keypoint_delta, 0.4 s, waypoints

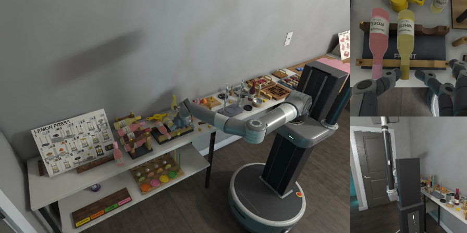R 12 1012 1155, -17 92 37, 87 -3 48, 28, tips 0 -27 175, 30 97 175, 0 24 177, -30 98 175. Base. Camera 1906, -1 62 79, 100 1 0

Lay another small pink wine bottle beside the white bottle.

R552399641528518459559516433t500495501i500527483m500506501r500526482 B500500500
